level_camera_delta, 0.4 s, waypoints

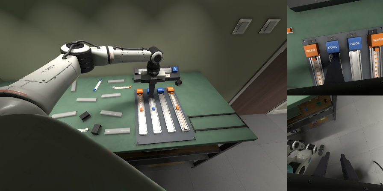R 441 346 -115, 0 100 1, 91 0 -43, 38. L 48 463 455, -1 100 -1, 100 1 7, 0. Base. Head 30 46. Camera 498, 0 72 70, 100 0 0

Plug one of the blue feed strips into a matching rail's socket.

R500500503499500500500 L497489499502498499500 B501500500
